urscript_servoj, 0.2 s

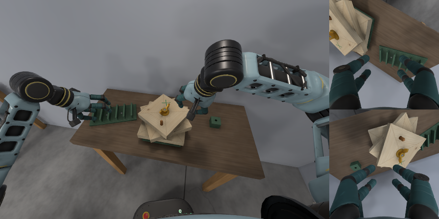R joints 84 50 -68 132 76 -99 19, 420 -133 269, 40 4 -92, 47 85 24, 36, tips 18 -26 131, 19 26 131, -19 26 131, -19 -26 131. L joints 28 47 -14 118 68 -94 -43, 487 218 199, 32 -37 -87, -9 91 -41, 61, tips 19 39 131, 19 -39 131, -19 -39 131, -19 39 131. Torso joints 705. Base. Head -6 50. Camera 129 -9 601, 64 -7 -77, -11 -99 0
servoj([1.4709, 0.8640, -1.1824, 2.3065, 1.3272, -1.7361, 0.3340]) # right
rq_move(173) # right
set_thumb([0.018, -0.026, 0.131]) # right
set_index([0.019, 0.026, 0.131]) # right
set_middle([-0.019, 0.026, 0.131]) # right
set_ring([-0.019, -0.026, 0.131]) # right
servoj([0.4957, 0.8178, -0.2501, 2.0520, 1.1923, -1.6470, -0.7539]) # left
rq_move(115) # left
set_thumb([0.019, 0.039, 0.131]) # left
set_index([0.019, -0.039, 0.131]) # left
set_middle([-0.019, -0.039, 0.131]) # left
set_ring([-0.019, 0.039, 0.131]) # left
set_torso([0.705])
set_base([0.000, 0.000, 0.0000])
set_head([-0.1095, 0.8717])

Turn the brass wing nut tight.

servoj([1.4716, 0.8784, -1.1767, 2.3212, 1.3310, -1.7370, 0.3228]) # right
set_thumb([0.018, -0.027, 0.131]) # right
set_middle([-0.019, 0.027, 0.131]) # right
servoj([0.4965, 0.8176, -0.2511, 2.0521, 1.1911, -1.6475, -0.7531]) # left
rq_move(113) # left
